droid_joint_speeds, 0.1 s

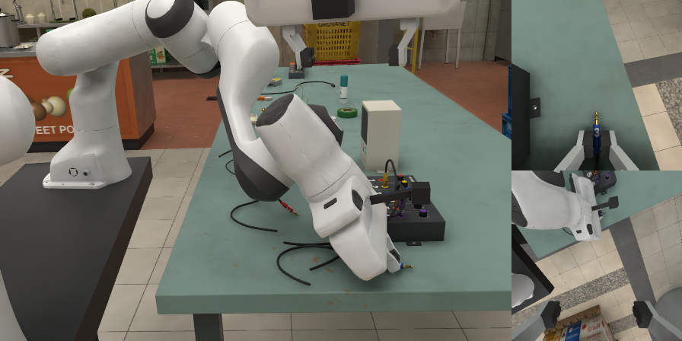R joints -64 -33 50 130 33 71 91, 527 -383 336, 11 9 -99, 87 -49 5, 80. L joints 23 74 45 63 -93 44 -102, 630 -259 16, 58 -19 -79, -31 -95 0, 7. Camera 405 -872 407, 4 93 -36, 100 -6 -4

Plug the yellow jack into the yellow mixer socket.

[0.00, 0.00, 0.00, 0.00, 0.00, 0.00, 0.00, 0.00, 0.00, 0.00, 0.00, 0.00, 0.00, 0.00, 0.00, 1.00]
